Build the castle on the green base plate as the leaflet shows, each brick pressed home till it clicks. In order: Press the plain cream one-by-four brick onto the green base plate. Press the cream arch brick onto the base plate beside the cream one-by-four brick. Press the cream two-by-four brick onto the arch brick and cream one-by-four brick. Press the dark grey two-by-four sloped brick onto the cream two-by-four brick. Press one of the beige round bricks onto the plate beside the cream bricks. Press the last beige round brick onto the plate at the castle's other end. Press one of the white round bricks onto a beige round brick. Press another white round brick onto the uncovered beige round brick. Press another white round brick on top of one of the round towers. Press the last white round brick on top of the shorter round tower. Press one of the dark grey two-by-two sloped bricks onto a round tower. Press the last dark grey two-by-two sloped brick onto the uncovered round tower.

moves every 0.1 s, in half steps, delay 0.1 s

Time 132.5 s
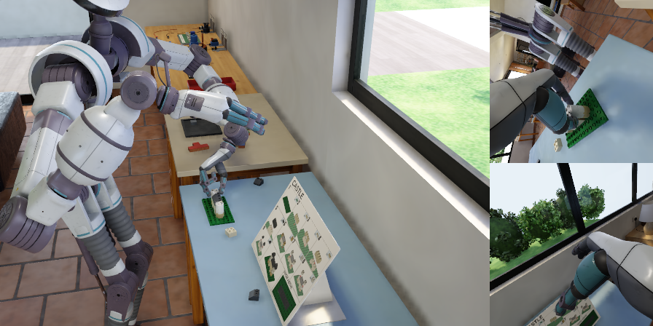C527 R496625551557561555576487436119t521486652i530630654m506630655e368680520 L470767707512585448597501525016t519467652i523418655m509444578e446669828

L500500500t501501500i500500499
L500498500t501505500i500496500m500500501
L500492500t501510500i498490500m500501506
L499470498t501512500i498487500m500503509
L501446491500498500500t501511500i499487500m500502509e504474509
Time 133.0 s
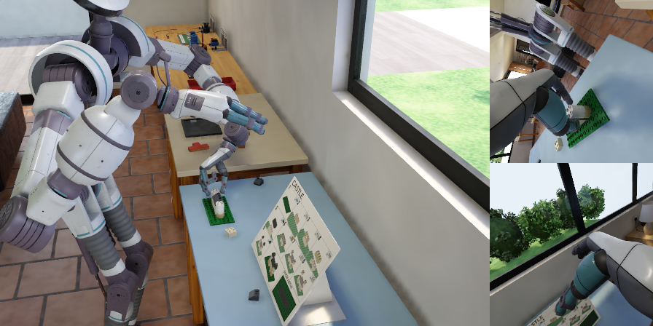C527 R496625552557561555576486436119t521486652i530630654m506630655e368680520 L470765707512585448597501525026t520475653i522411654m509445582e446668828

L507446465500492500500t501510500i500489500m500500507
L514460434500484500500t501507501i500492501m500499506
L518484411497480499500i500495500
L522502400497476499500e542532455
L521510398497474499500e545536447
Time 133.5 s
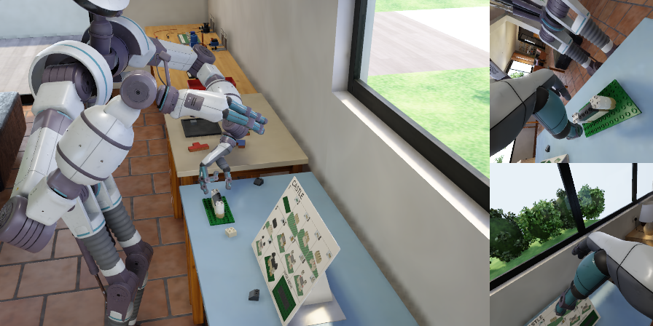C527 R496625552557561555576486436119t521486652i530630654m506630655e368680520 L474755692519584450593501537046t522487653i521397655m509446592e451668825

L522510396497474499500e546536443
L521512397497474499500
L523510396497474499500
L521512397497474499500
L521512397498474496500
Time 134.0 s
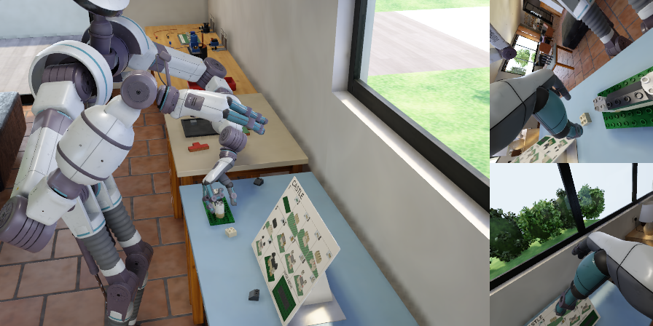C527 R496625552557561555576487436119t521486652i530630654m506630655e368679520 L480758664531584455581501558046t522487654i521397654m509445593e464678808

L522510396498474496500
L523510396497474497500
L522512396497474499500
L521512397499474498500
L522510396498474496500
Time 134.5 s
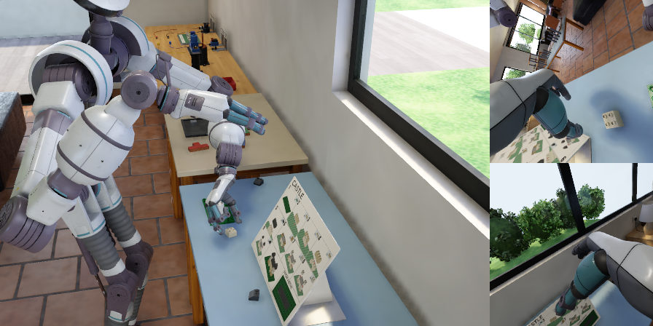C527 R496625552557561555576487436119t521486652i530630654m506630655e368679520 L487761636542583463565501576046t522487654i521397654m509445593e471692787

L522512394498474496500
L522514394498474496500
L522512394498474496500
L522512396498474496500
L522512396500472496500
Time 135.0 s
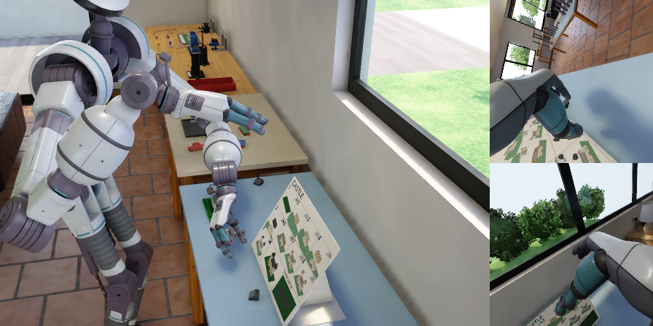C527 R497625552557561555576487436119t521486652i530630654m506630655e368679520 L493763608550582474545501589046t522487654i521397654m509445593e468710759

L522512396500472496500
L522512394498474496500
L522512396498474496500
L521512398500474496500
L518510417501480497500
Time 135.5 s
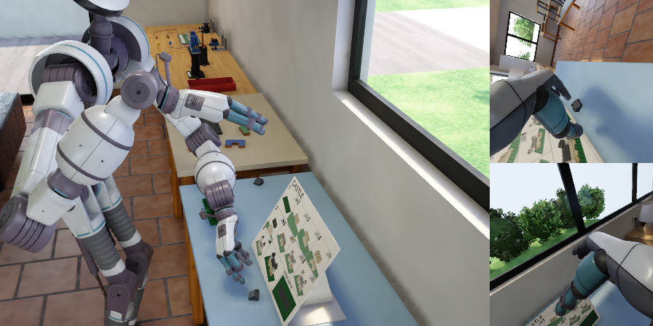C527 R497625552557561555576487436119t521486652i530630654m506630655e368679520 L499766583556582485525501597046t522487654i521397654m509445593e460721727

L512508439499486498500
L505506470499492498500
L501504493
hold
hold
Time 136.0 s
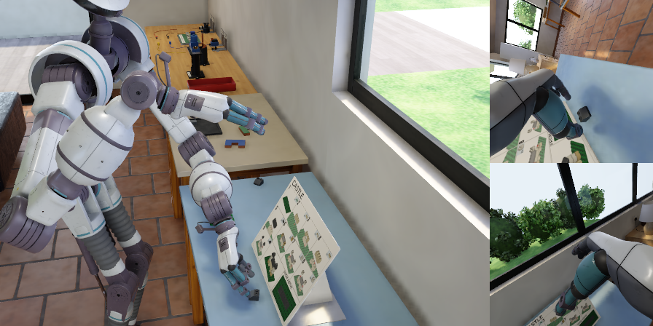C527 R496625552557561555576487436119t521486652i530630654m506630655e368680520 L503767570558581492513500599046t522487654i521397654m509445593e455722710

hold
hold
L504518500t500496500i500504501
L511534500501498497500t500492500i500508501e501498497
L515542500t500490500i500510500e512490497
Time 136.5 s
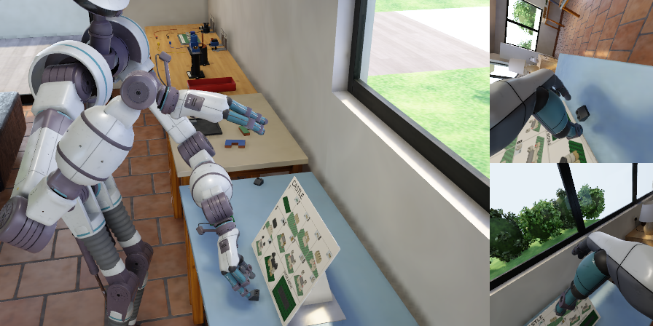C527 R496625551557561555576487436119t521486652i530630654m506630655e368680520 L503770570558581492513500599043t522485654i521399655m509445593e455722710

L515540500t500489500i501511500e521484498
L511530500t500490500i501511500e517488500
L504518500t499490500i501511500
Lt500490500i501511500
Lt500490500i501507500
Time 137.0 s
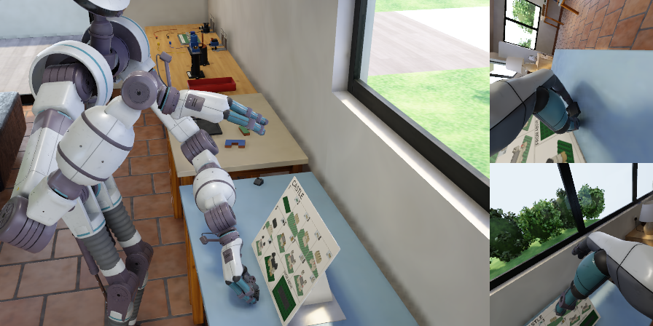C527 R497625551557561555576487436119t521486652i530630654m506630655e368680520 L506777570559580493512500599019t521470654i522415655m509445593e458720710

L500502500t500495500i501507500
Lt500497498i501507498
Lt501489497i502515496m500500497
Lt502481494i504521493m500501496
Lt502479494i503521493
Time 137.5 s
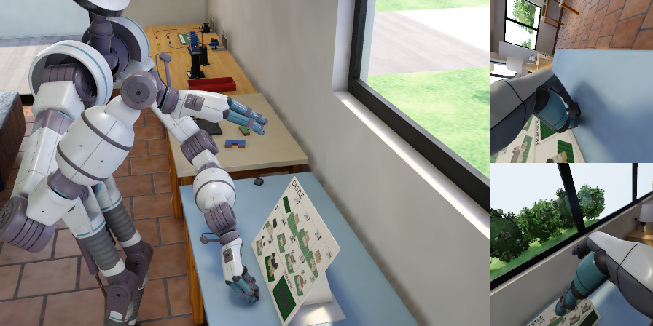C527 R496625552557561555576487436119t521486652i530630654m506630655e368680520 L506777570559580493512500599014t521467653i523420655m509445591e458720710

Lt502478494i503522493m500500496
L501498502m500500496
L498476512501502502500i504522493m500500496
L493450526500506500500t502481495i503519494m500500496
L487450557500514500500t502484496i502517495m500500496
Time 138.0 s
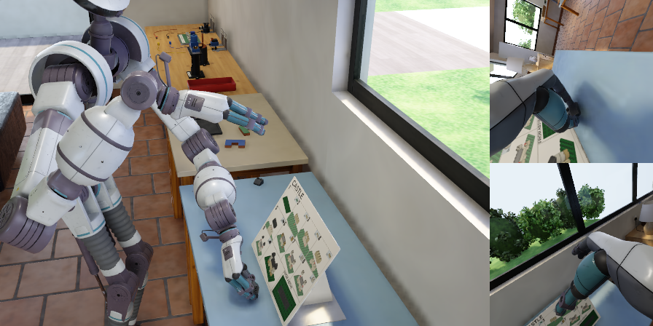C527 R497625551557561555576487436119t521486652i530630654m506630655e368680520 L506774571559581492514500599012t521466653i523420655m509446585e459720711

L477470587501522502500t503481495i503519494m500500496
L476482605501526502500t503479494i504521493m500500497
L475486609500526500500t503478494i504522493m500499497
L475490607501526502500
L475488607501526502500m500499499
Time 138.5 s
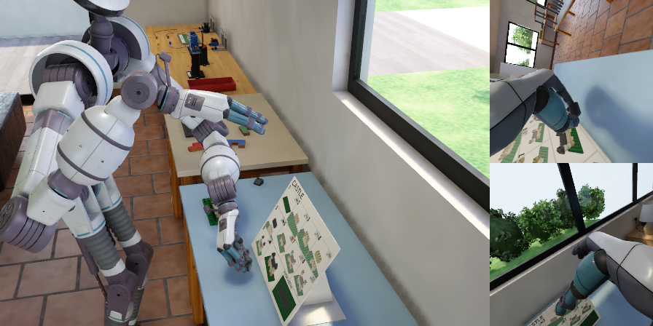C527 R497625552557561555576487436119t521486652i530630654m506630655e368680520 L499766595556580480534500594013t521466653i524420655m509445579e467715739

L475486607501526502500
L475490607501526502500
L476488607501528502500
L476488607501528502500e530408600
L476488607501526502500
